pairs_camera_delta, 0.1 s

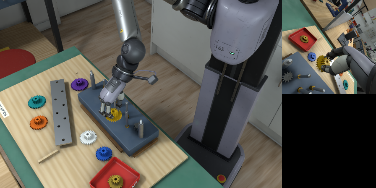R -84 54 906, -2 68 74, -71 51 -49, 18, tips 12 24 104, 20 54 106, 5 55 104, -8 35 47. Base. Camera 1730, 1 -68 -74

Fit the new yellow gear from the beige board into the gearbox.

position x=+32 y=-20 z=+11 rotation rx=+0.4 ry=+0.5 rz=+0.3 grip=-15 thumb thumb_x=+2 thumb_y=+19 thumb_z=-7 index index_x=-2 index_y=-11 index_z=-3 middle middle_x=+0 middle_y=-8 middle_z=-3 ring ring_x=+0 ring_y=+0 ring_z=+0 | base forward=+0 left=+0 turn_left=+0.0
